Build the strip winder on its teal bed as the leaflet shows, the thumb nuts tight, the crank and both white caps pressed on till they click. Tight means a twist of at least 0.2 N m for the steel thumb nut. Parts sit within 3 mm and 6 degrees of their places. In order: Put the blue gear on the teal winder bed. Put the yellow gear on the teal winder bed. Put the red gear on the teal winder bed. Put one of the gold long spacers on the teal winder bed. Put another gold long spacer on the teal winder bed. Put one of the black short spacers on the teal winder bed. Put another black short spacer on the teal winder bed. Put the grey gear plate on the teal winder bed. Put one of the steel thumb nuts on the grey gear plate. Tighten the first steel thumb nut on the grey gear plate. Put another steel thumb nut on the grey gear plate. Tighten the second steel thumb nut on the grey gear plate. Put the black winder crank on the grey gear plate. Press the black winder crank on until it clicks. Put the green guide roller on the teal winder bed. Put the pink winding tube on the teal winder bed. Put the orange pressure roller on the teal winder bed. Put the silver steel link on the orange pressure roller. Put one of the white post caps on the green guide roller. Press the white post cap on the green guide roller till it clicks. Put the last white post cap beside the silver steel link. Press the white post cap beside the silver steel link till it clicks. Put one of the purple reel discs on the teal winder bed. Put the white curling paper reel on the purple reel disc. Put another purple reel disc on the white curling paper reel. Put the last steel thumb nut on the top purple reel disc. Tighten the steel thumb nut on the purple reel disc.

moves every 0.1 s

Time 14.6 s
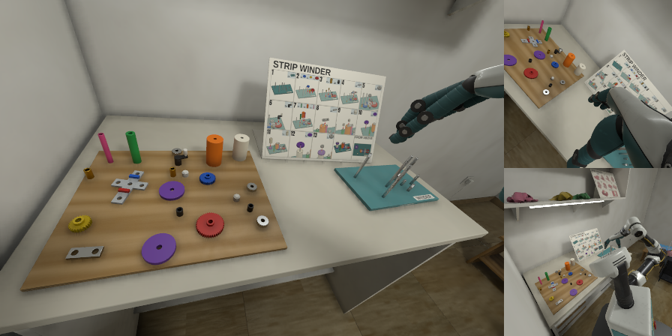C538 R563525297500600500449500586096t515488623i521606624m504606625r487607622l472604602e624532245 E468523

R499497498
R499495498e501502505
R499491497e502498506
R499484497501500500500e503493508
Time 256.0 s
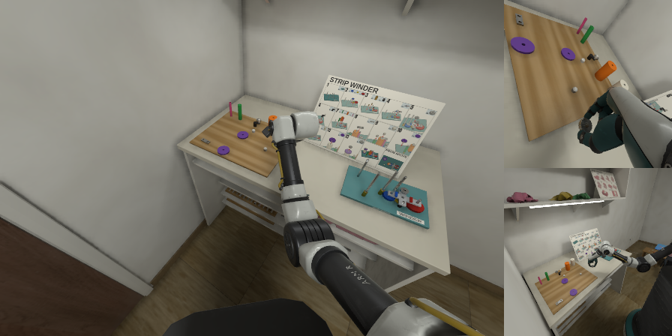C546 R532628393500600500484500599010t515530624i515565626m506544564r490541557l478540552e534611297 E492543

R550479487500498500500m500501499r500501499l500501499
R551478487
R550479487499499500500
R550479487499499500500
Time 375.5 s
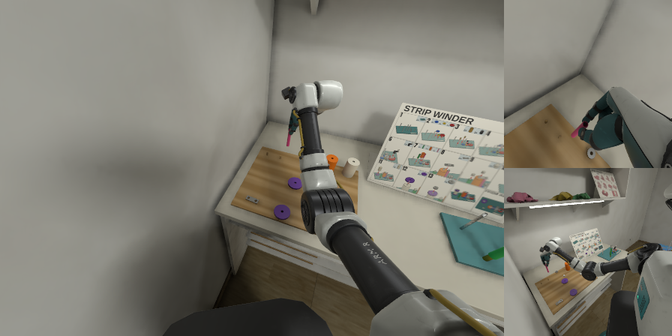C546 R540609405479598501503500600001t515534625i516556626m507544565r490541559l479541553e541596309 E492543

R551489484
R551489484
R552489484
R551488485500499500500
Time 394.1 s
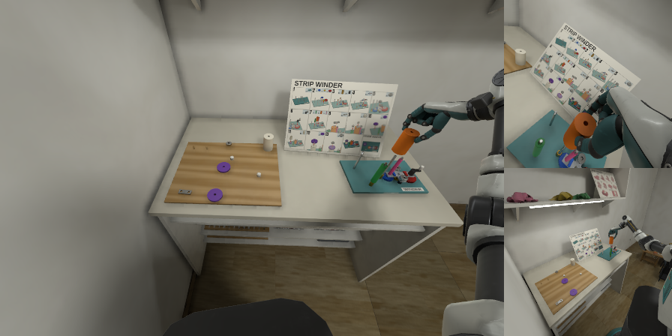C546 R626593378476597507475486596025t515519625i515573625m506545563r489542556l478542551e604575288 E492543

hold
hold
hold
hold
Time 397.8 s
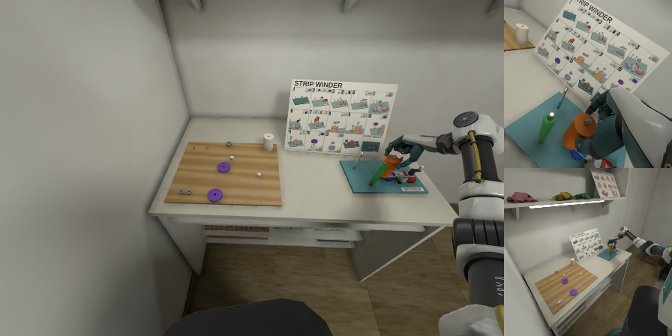C546 R626621377477597507474487596030t514516625i516576626m506545563r490543556l478542550e604585284 E492543

Rm500499503r500499502l500499502
Rt501499500m500499507r500497504l500499503
R498497498m500498507r500498506l501498506
R498491498t501500500m500500506r500499504l501499503
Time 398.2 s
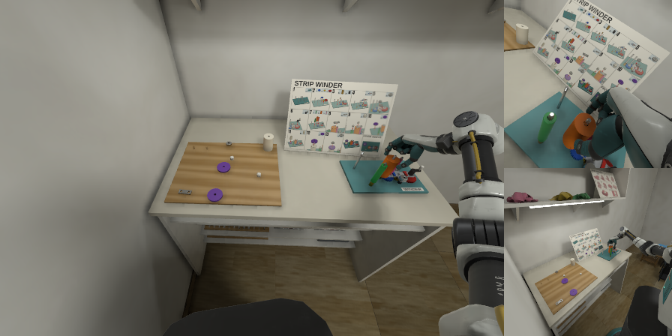C546 R626621377477597507474487596032t515514625i515578626m506543569r490540560l478540554e604585284 E492543

R499484498m500500505
R499475498r500500502l500500502
R499472498
R499479498r500500502
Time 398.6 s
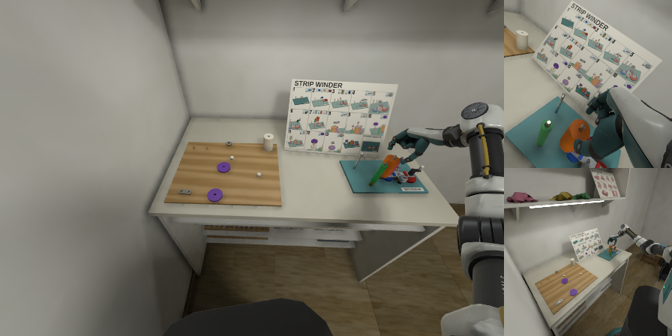C546 R627613377477597507474487596032t515514625i515578626m506543574r490540563l478540557e605583284 E492543

R498491498r500500502l500500502
Rr500500502
Rr500500502l501500501
Ri499501500
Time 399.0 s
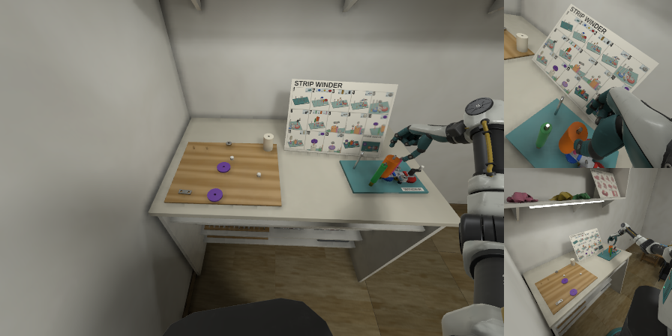C546 R626611377477597507474487596032t515514625i515578626m506543574r490540566l478540559e605582284 E492543

Rt500497500i499505500
Rt500489501i499513501
Rt500480500i500521499
Rt500478498i501521497l500499501
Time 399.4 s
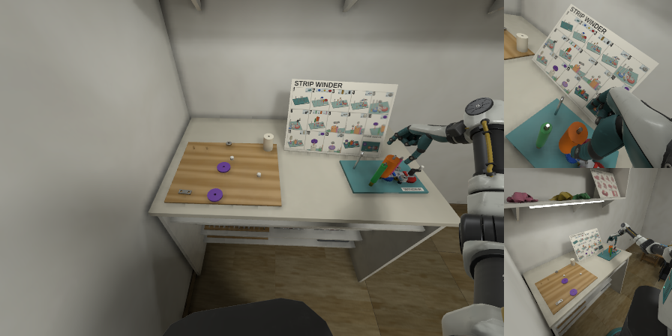C546 R626611377477597507474487596055t515499625i514596626m506543574r490540566l479540559e605582284 E492543

Rt500484497i501514497
Rt500492498
Ri500502500
hold
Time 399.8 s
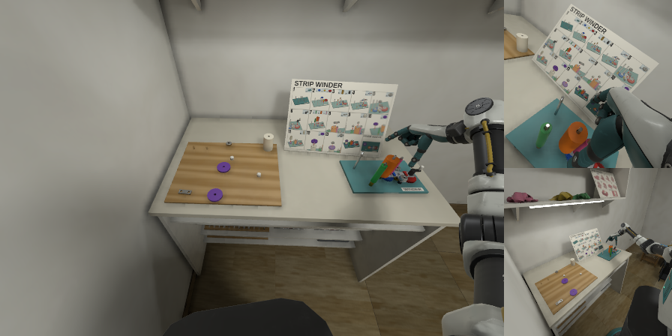C546 R626611377477597507474487596072t515488623i515606623m506543574r490540566l478539560e605582284 E492543

hold
R486492501499505500500t500510502i500494502
R472489503499510499500t501516501i500488502
R458497505499513498500t500516498i500489501
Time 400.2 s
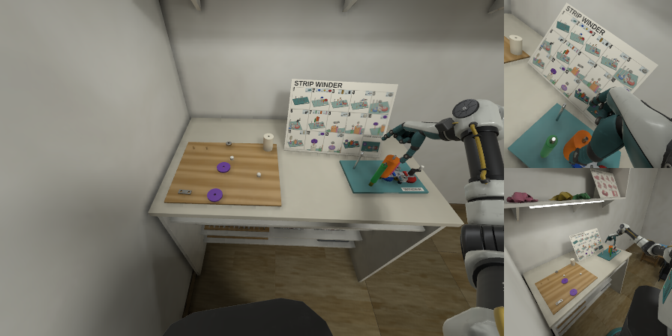C546 R619609379479597508482488598055t515500624i515597626m506543574r490540566l478539560e606585281 E492543

R450509507499515499500t500511493i500488496
R445516509498517499500t500511486i500490491
R446517509498517499500t501510486i501486483
R447516509498517499500t501512489i501489486
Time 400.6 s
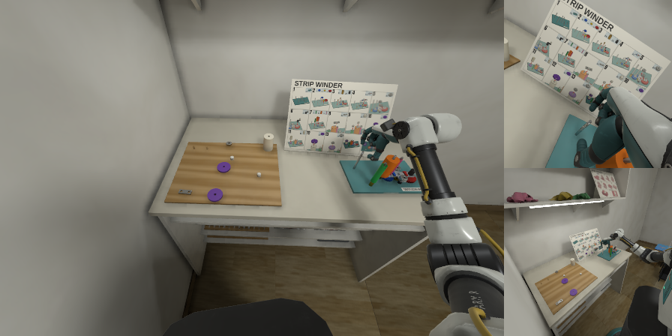C546 R598616383482598510506491599032t516514610i516579613m506543574r490540566l478539560e599599279 E492543

R447516508498517499500t501511494i501490491
R447515508497517499500t500505498i499502501
R447515509497518499500t501505499i500499499m500500499r500500499l500500499
R447516509497518498500t501501500i501495499m500500501r501500500l501500500
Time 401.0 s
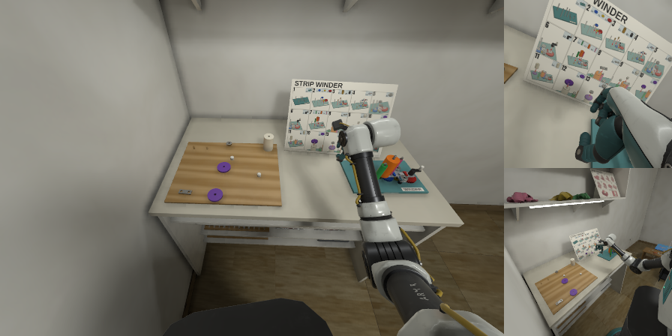C546 R577623387485598511531494595022t517523606i516576608m506543573r490540566l478539559e574613286 E492543

R447517509497517498500t500501500r501500500
R447516509497517499500r500500501
R447516509498517499500t500499500i500499500r499500500
R447516508498517499500t500502499i500498499m500500498r499500498l500500499
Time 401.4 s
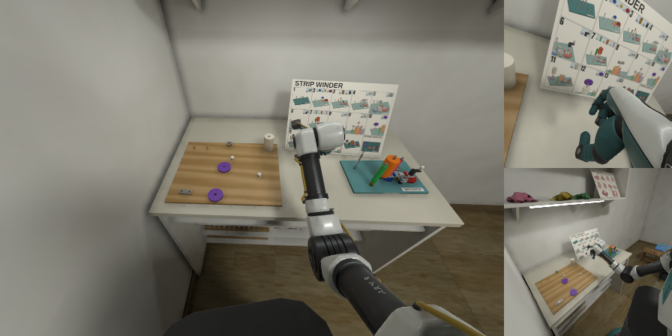C546 R555630391489599510553497585019t517523606i517570607m506543575r490540566l479539560e546617291 E492543

R448516508497516499500t500499500i500499500m500500499r500500499l499500500
R447516509497517500500t500502499i500496499m500500498r500500499l500500499
R450515508498516500500t500501500i500499500m500500501r500500501l500500501
R468508505499510499500i500501501
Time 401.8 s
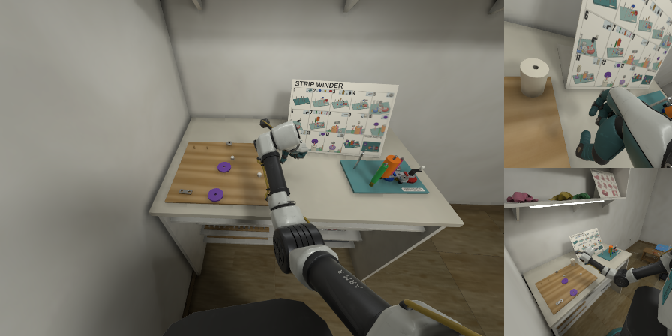C546 R535637394491599509571500570016t517525606i517568607m506543574r490540565l479539559e526611294 E492543

Rt500500501
hold
hold
hold
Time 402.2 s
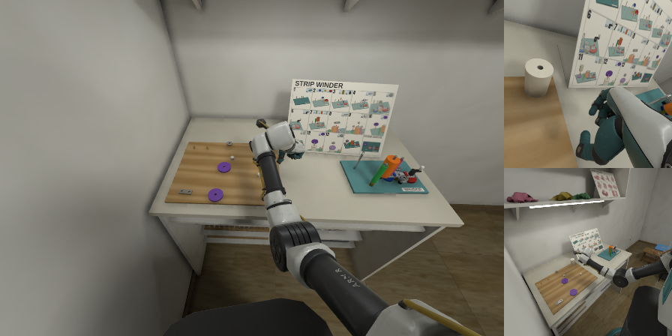C546 R534638395492599509572500569017t517525607i517569608m506543574r490540566l479539560e523610295 E492543

hold
R499499499
R500499500
hold
hold
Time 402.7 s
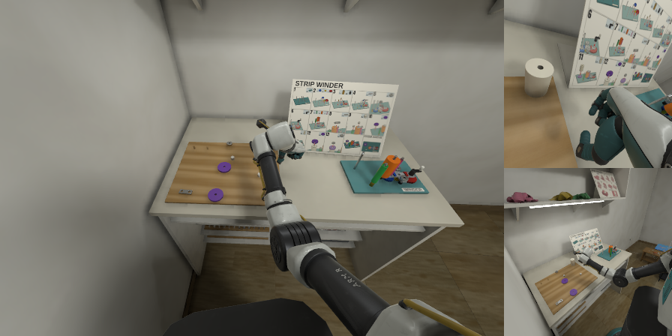C546 R534638395492599509572500569017t517525607i517569608m506543574r490540566l479539560e524610295 E492543

hold
hold
B498499506
B496498517
B493497530
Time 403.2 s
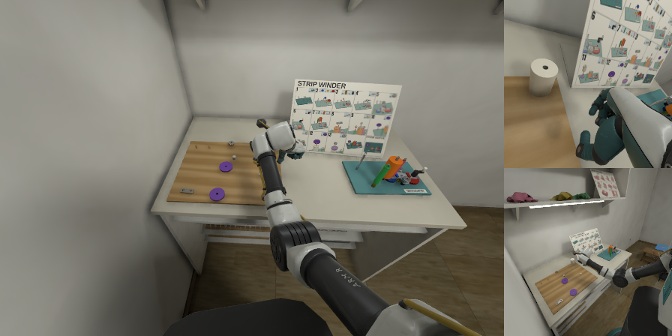C546 R534638395492599509572500569017t517525607i517569608m506543574r490540566l479539560e524610295 E492543

B489496542
B487495553
B485494562
B483493569
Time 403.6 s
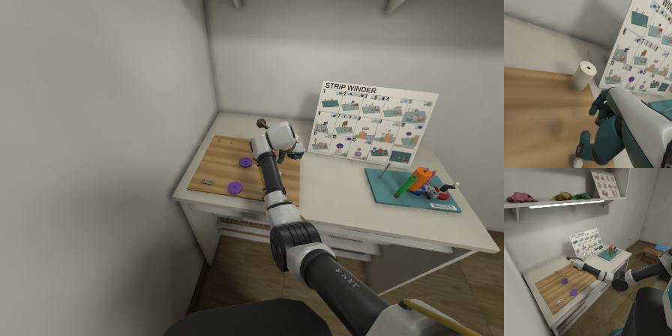C546 R534638395492599509572500569017t517525607i517569608m506543574r490540566l479539560e524610295 E492543

B481492574
B481492578
B481492580
B481492579
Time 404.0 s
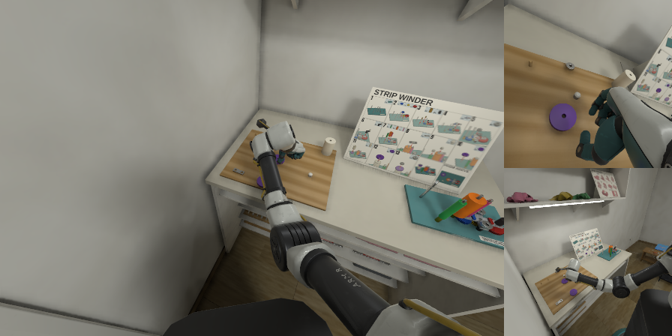C546 R534638395492599509572500569017t517525607i517569608m506543574r490540566l479539560e524610295 E492543

B481492576
B482492572
B485493563
B487494555
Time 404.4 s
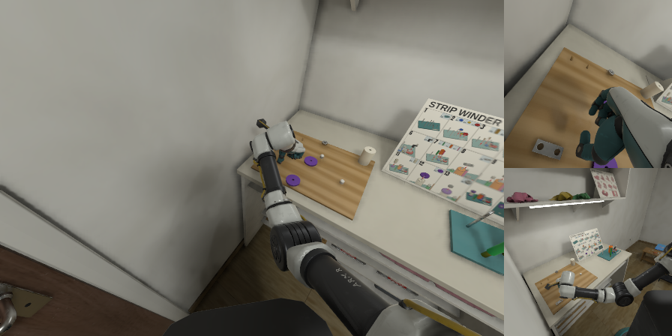C546 R534638395492599509572500569017t517525607i517569608m506543574r490540566l479539560e524610296 E492543

B489496545
B492497533
B495498521
R499498499
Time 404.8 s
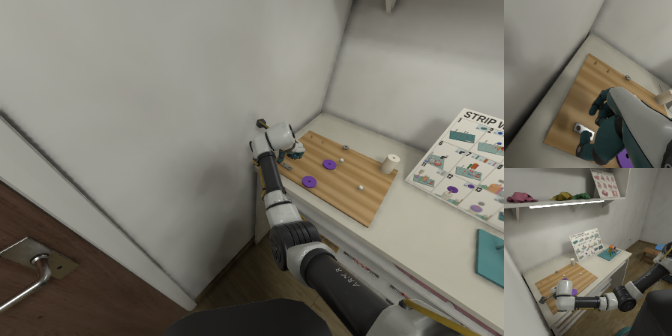C546 R534638395492599509572500569017t517525607i517569608m506543574r490540566l479539560e524610296 E492543

hold
hold
hold
hold
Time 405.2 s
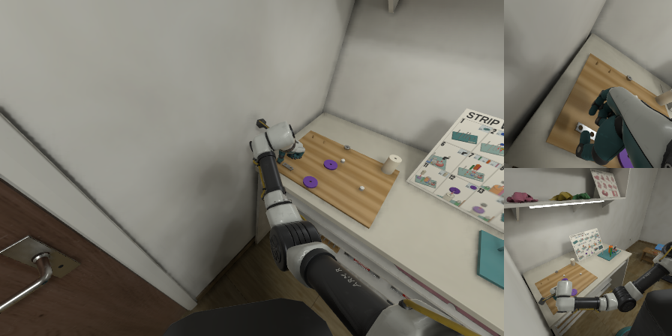C546 R534638395492599509572500569017t517525607i517569608m506543574r490540566l479539560e524610295 E492543

R504515496500501500500
R508530494500502500500
R507530494
R502515498
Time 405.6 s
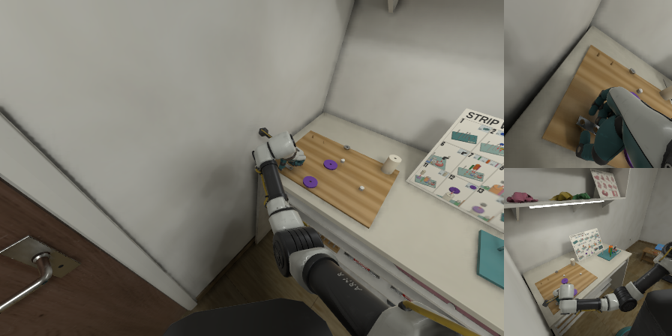C546 R537647393492599508573500568017t517525607i517569608m506543574r490540566l479539560e526613293 E492543

R499505499
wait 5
R499498499t501499500
hold
hold
Rt500505500i500495500
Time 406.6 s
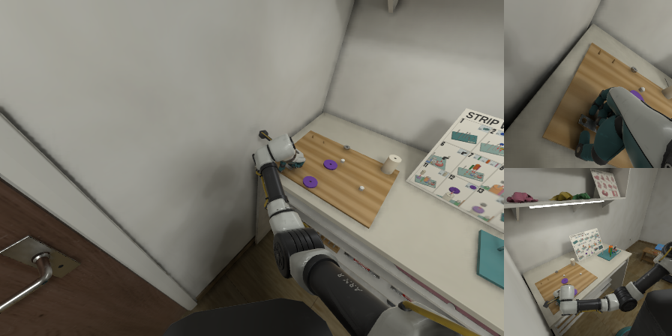C546 R537649394492599509573500568018t518524606i517570608m506543574r490540566l479539560e526613293 E492543

hold
Ri501495500
Ri501495500
Rt500501500i501495500
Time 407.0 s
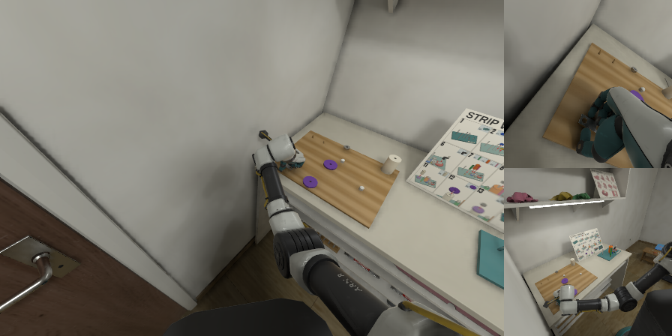C546 R537649394492599509573500568010t517529607i518564608m506543574r490540566l479539560e526613292 E492543

Rt500502500i500495500
Rt500503500i500495500
Rt500504500i500499500
Rt500500499i500498499l500500499
Rt501502498i501496497m500500498r500500498l500501498
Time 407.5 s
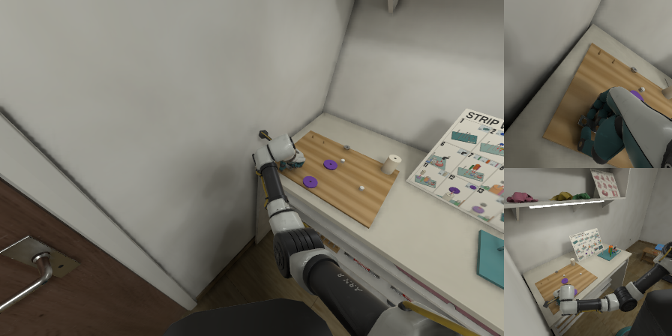C546 R537649394492599509573500568006t517531607i518561609m506543574r490540566l478539560e526613293 E492543

Rt501504497i501494496m500500497r500500497l501500497
Ri501495497m500500497l501501497
Rt500505498i501493497m500500497r500500497
Rm500500497r500500497l501501498
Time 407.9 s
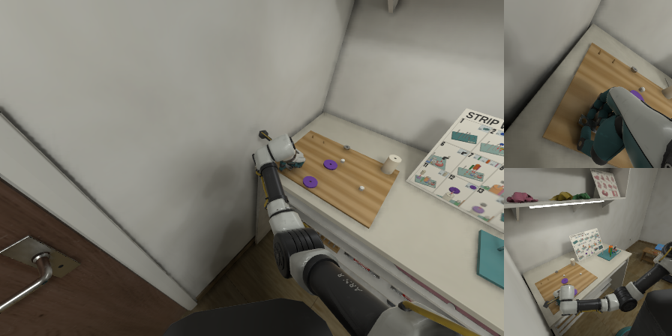C546 R537649394492599509573500568006t518532606i518560608m506543571r490540563l479540557e526613292 E492543

Rm500500497l500500498
Rm500500497r500500497l500500498
hold
R500494499m500500497r500501497l500501498
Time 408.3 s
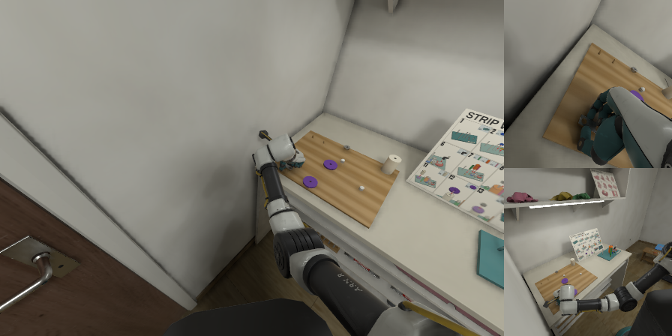C546 R537649394492599509573500568006t518532607i518560608m506543567r490540560l479540554e526613293 E492543

R500487499
R510479497501498500500m500500497r500501498l500501498
R527477494500493500500
R542477491500490500500
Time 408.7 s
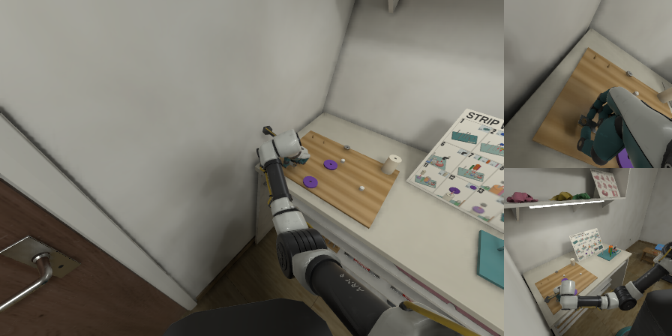C546 R542642392492599509570500571006t518532607i518560608m506543564r490541557l478541552e529614292 E492543

R548478491500489500500m500501499r500501499l500501499
R548479491500489500500
R548479491500488500500
R548479491500488500500t499504497m500501499r499501499
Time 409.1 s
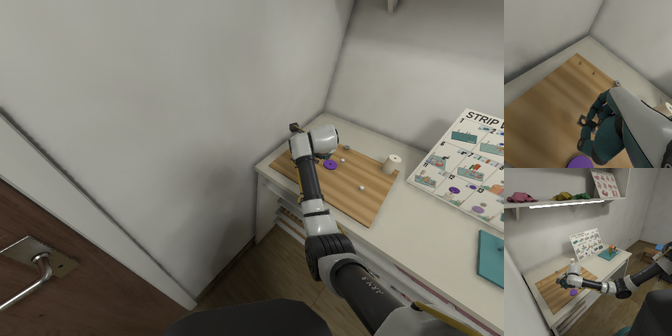C546 R562634389490599507558500582006t518532607i518560608m506544563r490542556l478542551e547617291 E492543

R548480491500489500500
R547479491500489500500
R548480490500489500500
R548480490500489500500
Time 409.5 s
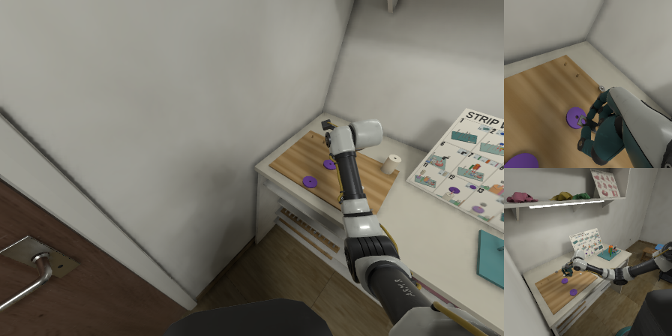C546 R582627386489599505544500590006t518532607i518560608m506545562r490543556l478542551e569614289 E492543

R549479491500489500500
R547479491500489500500
R547479490500489500500
R548479490501489500500
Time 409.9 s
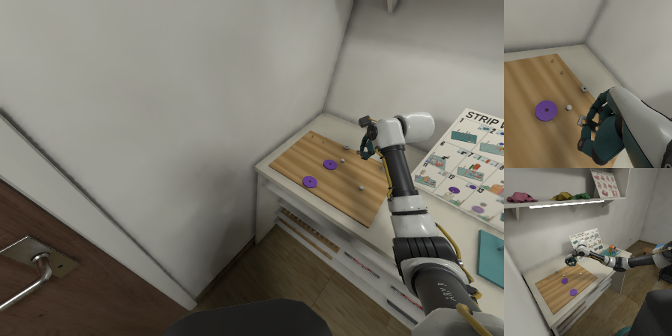C546 R602619382489599503528500596006t518532607i518560608m506545562r489543556l478542551e589604284 E492543

R547479491501489501500
R538483492500491501500
R518490496
hold
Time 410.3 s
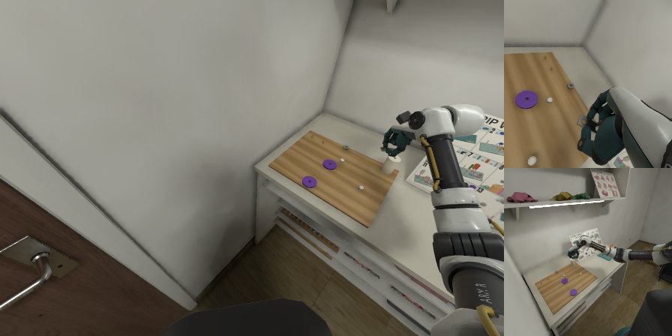C546 R617613380487599502516500599006t518532607i518560608m506545562r489543556l478542551e600594282 E492543

R498498499501500499500
hold
hold
B499499497
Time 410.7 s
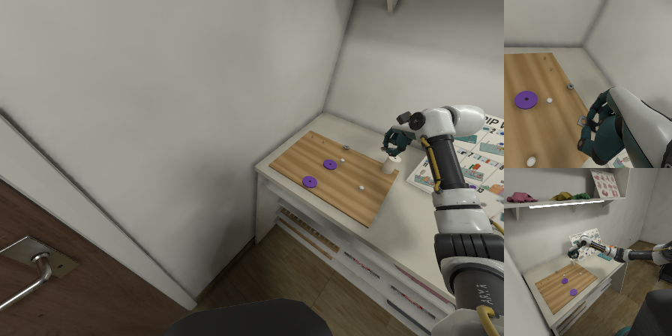C546 R617613380488599502516499599006t518532607i518560608m506545562r489543556l478542551e600594281 E492543

B498497487
B496495473
B493493458
B491490446
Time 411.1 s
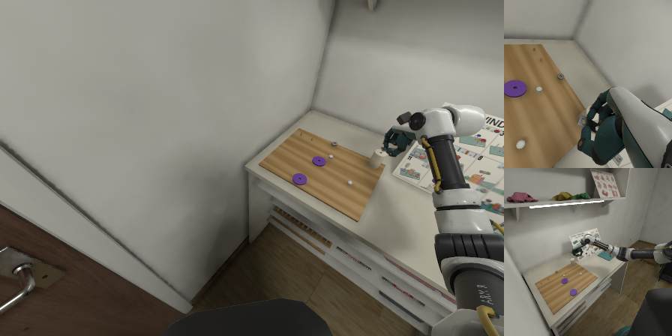C546 R617613379488599502516500599006t518532607i518560608m506545562r489543556l478542551e601594280 E492543

B489488436
B488487429
B487487426
B487487425
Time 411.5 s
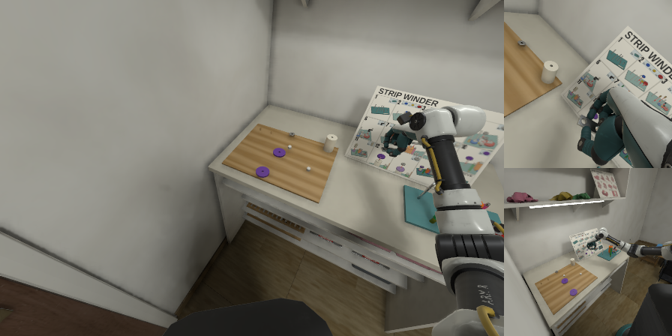C546 R617613379488599502516500599006t518532607i518560608m506545562r489543556l478542551e600594281 E492543

R497498499500500500500 B487487426
B489488433
B490489441
B492491453
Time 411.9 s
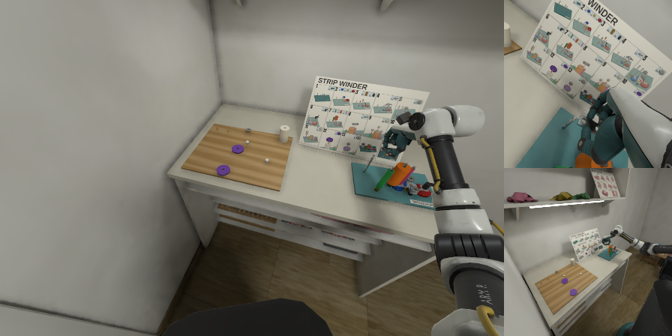C546 R617613380488599502516500599006t518532607i518560608m506545562r489543556l478542551e600594282 E492543

B495494466
B497497480
hold
R498498500
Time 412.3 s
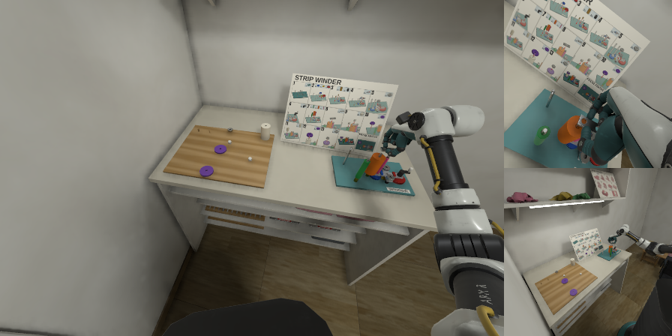C546 R616613380488599503516500599006t518532607i518560608m506545562r489543556l478542551e600594282 E492543

hold
hold
hold
hold
